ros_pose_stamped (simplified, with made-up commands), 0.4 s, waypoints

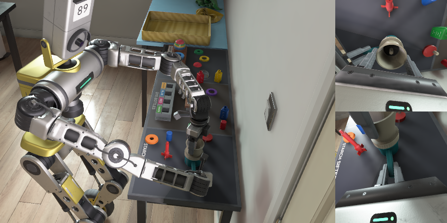R 550 10 28, -24 75 -61, 95 31 -1, 15. L 526 93 97, 0 0 -100, 16 99 0, 72. Base. Camera 706 -866 1022, -24 75 -62, 94 34 5
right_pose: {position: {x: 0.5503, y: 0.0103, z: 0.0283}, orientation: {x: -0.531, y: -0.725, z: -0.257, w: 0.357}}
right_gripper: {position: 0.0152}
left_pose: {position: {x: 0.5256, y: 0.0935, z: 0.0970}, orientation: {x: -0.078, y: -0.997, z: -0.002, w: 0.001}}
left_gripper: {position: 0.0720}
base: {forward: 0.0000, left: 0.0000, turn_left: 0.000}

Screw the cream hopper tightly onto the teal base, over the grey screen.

right_pose: {position: {x: 0.5503, y: 0.0097, z: 0.0277}, orientation: {x: -0.530, y: -0.726, z: -0.256, w: 0.356}}
right_gripper: {position: 0.0000}
left_pose: {position: {x: 0.5253, y: 0.0929, z: 0.0970}, orientation: {x: -0.223, y: -0.975, z: -0.002, w: 0.000}}
left_gripper: {position: 0.0675}
base: {forward: -0.0002, left: 0.0000, turn_left: 0.000}
